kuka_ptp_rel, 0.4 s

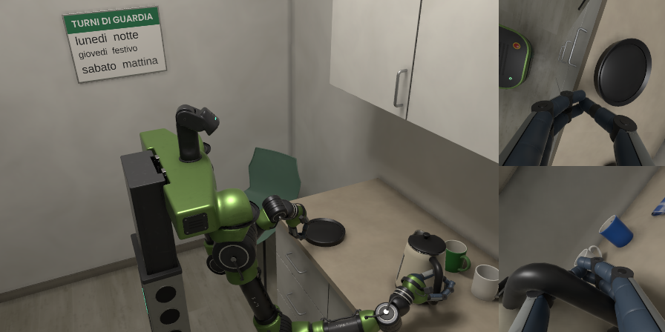R joints 24 11 98 -72 41 -142, 720 -397 1035, 98 -18 -3, -15 -68 -72, 0, tips 0 -2 141, 12 2 144, -12 6 144. L joints -38 6 140 135 98 24, 457 80 989, 32 13 -94, 91 23 34, 0, tips 0 5 144, 12 -3 146, -12 -3 146. Torso joints 538. Camera -196 -1128 2007, 31 83 -46, 93 -37 -5

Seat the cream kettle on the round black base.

R: PTP_REL {A1 -4.49, A2 -1.09, A3 7.37, A4 -7.22, A5 -0.50, A6 10.05}
R: GRIP(0.5)
L: PTP_REL {A1 0.05, A2 -0.05, A3 0.02, A4 0.05, A5 -0.03, A6 0.02}
L: GRIP(0.2)
